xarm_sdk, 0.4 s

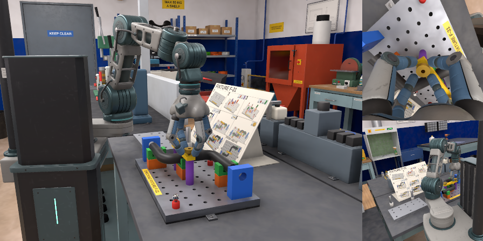R -257 -406 135, 1 0 -100, 91 42 0, 36, tips 0 -28 157, 28 0 157, 0 28 157, -28 0 157. Base. Camera -1079 -319 401, 97 -7 -22, -8 -100 -1
arm.set_servo_cartesian([-257.3, -406.3, 135.1, 179.8, 0.2, 114.6])
arm.set_gripper_position(192)
arm.move_thumb(0.0, -27.7, 157.2)
arm.move_index(27.6, 0.0, 156.9)
arm.move_middle(0.0, 27.5, 157.1)
arm.move_ring(-27.6, 0.0, 157.2)
base.move(0.0, 0.0, 0.0)

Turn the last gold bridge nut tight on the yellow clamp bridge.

arm.set_servo_cartesian([-256.4, -406.2, 133.9, 179.7, 0.2, 112.5])
arm.set_gripper_position(130)
arm.move_thumb(0.0, -20.0, 157.3)
arm.move_index(21.2, 0.0, 157.0)
arm.move_middle(0.0, 21.3, 157.1)
arm.move_ring(-20.3, 0.0, 157.3)
